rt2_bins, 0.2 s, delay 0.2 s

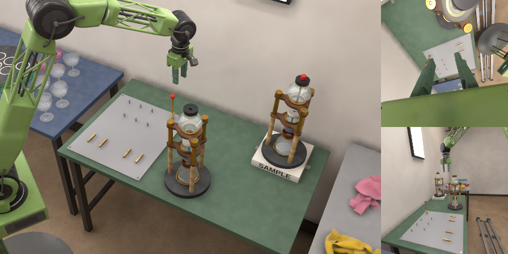R 805 -47 472, 0 0 -100, -90 -43 0, 44. Base. Camera 108 -1253 1556, 38 61 -69, 86 -50 4

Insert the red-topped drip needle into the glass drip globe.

0 137 149 103 128 128 125 149 128 128 128
